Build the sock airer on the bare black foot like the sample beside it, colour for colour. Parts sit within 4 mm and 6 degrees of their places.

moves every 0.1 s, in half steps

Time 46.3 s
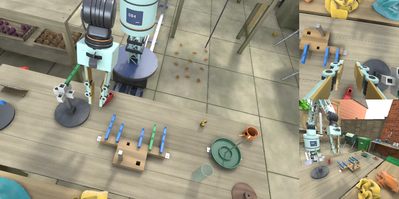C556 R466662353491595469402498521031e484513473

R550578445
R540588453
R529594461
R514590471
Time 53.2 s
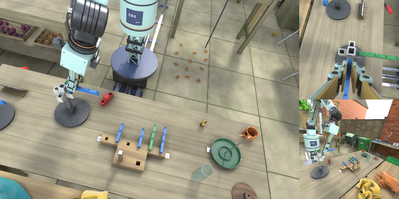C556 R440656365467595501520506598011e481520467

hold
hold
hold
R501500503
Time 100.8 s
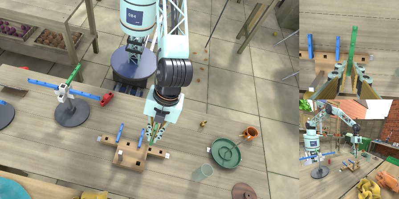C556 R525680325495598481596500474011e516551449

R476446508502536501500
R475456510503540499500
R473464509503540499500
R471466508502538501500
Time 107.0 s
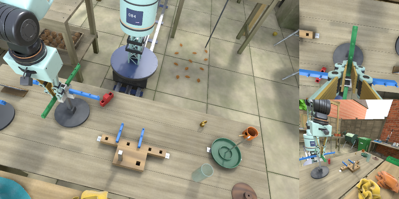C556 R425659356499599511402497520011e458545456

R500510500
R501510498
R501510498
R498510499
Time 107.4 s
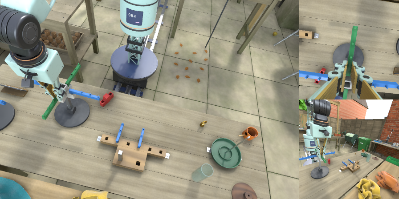C556 R425661355499599511402497520011e458546456

R498510499
R500510500
hold
R500502500
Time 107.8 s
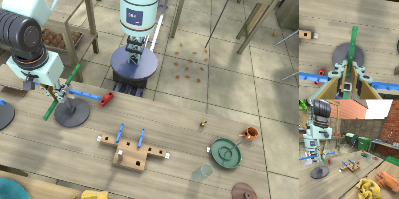C556 R425663355499599511402497520011e458547456

hold
hold
hold
R500500500500500500520
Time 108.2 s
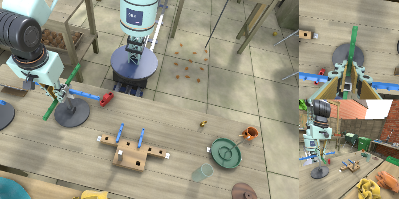C556 R425663355499599511402497520011e458547456

hold
hold
hold
hold
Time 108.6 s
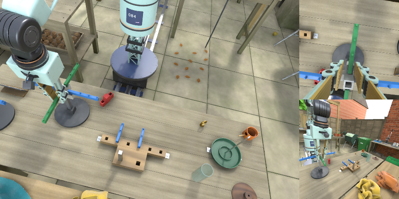C556 R425663355499599511402497520031e458547456

hold
R501494498
R500478496
R509460491
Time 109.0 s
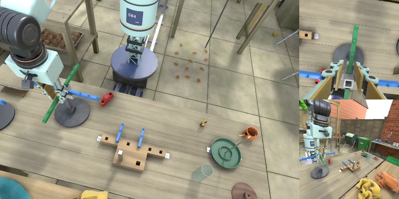C556 R425660355499599510402497520031e458546456

R530446481496500500500
R556450470490500502500
R578468461485500503500
R594492456479500505504
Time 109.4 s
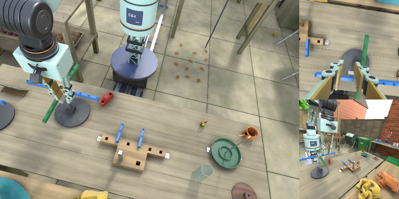C556 R435652349498600504402497520031e464540457

R602506453476500503500
R602510453474500503508
R600516454474500503500
R600522454474500503503
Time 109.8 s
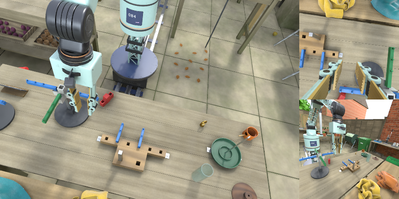C556 R459654339495599486402498521041e477531460

R601522455474498503500
R598526453474498503504
R596530452471498503500
R592536450471500503500
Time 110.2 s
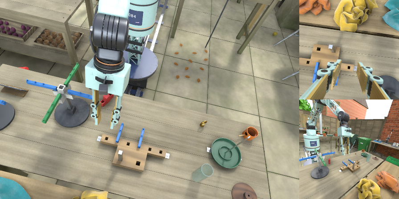C556 R479660329492595469402498521046e490528461

R588544450474500503500
R576552451477498502500
R555558454484498501500
R533554465489498499500
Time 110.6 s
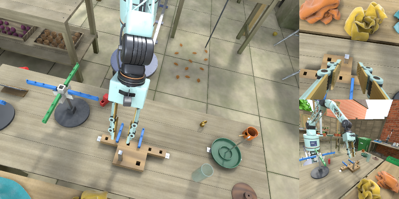C556 R493671319490590458402499521046e499533458

R513542475494500499500
R502524487
hold
R498504499
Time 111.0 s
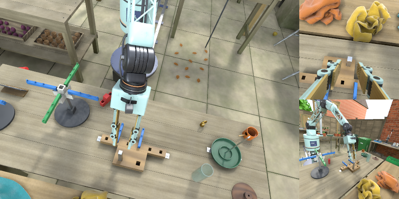C556 R494675317491589456402500521046e501538455

hold
hold
R497518492
R496534482
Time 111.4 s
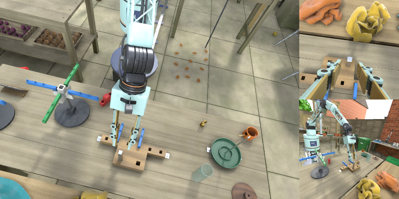C556 R494677316491589456402500521046e500538454

R493560470
R493570465
R492564467
R494548477
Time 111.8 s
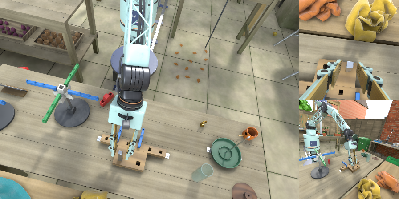C556 R492690310491590457402500521046e500551447

R496524487
R499514493
hold
hold
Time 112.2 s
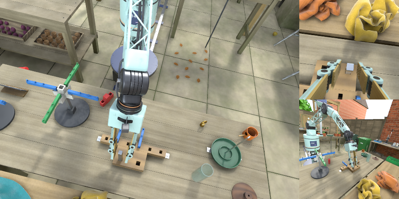C556 R492693308491589456402500521046e499555446

hold
R498500499500502500460
R498500499500502500460
R500500500500500500460
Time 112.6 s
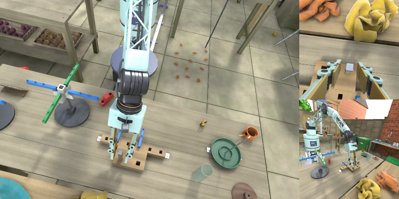C556 R492693308491589456402500521041e499555446

hold
R500500500500500500466
hold
hold
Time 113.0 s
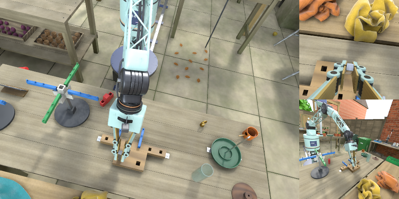C556 R492693308491589456402500521014e499555446

hold
R500498500
R500484500
R500466500
R499446502
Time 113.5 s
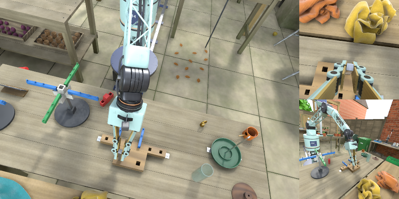C556 R492688308491589455402500521014e499553447

R500438500
R500440500
R500452500
R501476498
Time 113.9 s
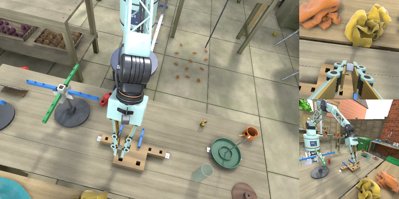C556 R492677308491589456402500521014e499547450

R500490500
hold
hold
R488490510
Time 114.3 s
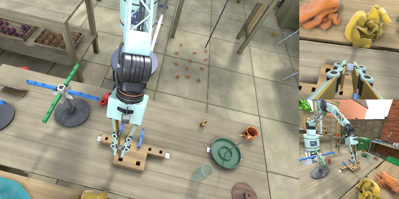C556 R492676308491589456402500521014e499546450

R476480521
R456462538
R443454550
R433446560
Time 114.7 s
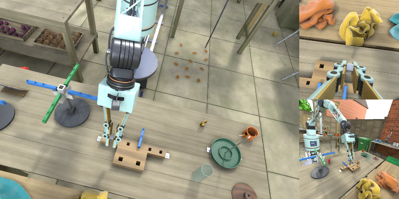C556 R482669317491588454402500521014e495536456

R430442563
R429442565
R430442563504500500500
R430442563
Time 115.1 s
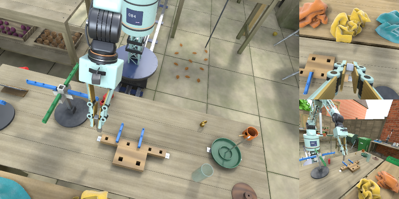C556 R468656330491588454402501521014e486520467

R428442562
R429442565
R429442565
R430442563
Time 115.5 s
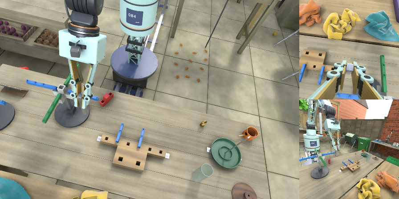C556 R453644343491588454402501521014e479508479

R428442562
R427444564
R427446564502498501500
R426448566
